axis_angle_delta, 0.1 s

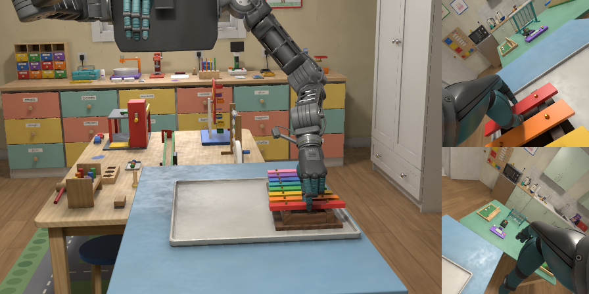R 625 -28 498, 0 0 -100, 100 0 0, 96, tips 15 -12 123, 21 106 124, 4 106 125, -13 107 122. L 572 353 68, 1 -1 -100, -100 0 -1, 16, tips 15 -26 124, 16 -69 125, 6 -45 63, -10 -42 56. Camera 1924 67 555, -97 5 -24, 6 100 -2

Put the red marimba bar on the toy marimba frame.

right position: 0.0 0.0 0.0
left position: 0.0 0.0 0.5; gripper: 1.9; thumb: 0.0 0.4 0.0; index: 0.0 0.0 0.0; middle: 0.0 0.0 0.0; ring: 0.0 0.0 0.0
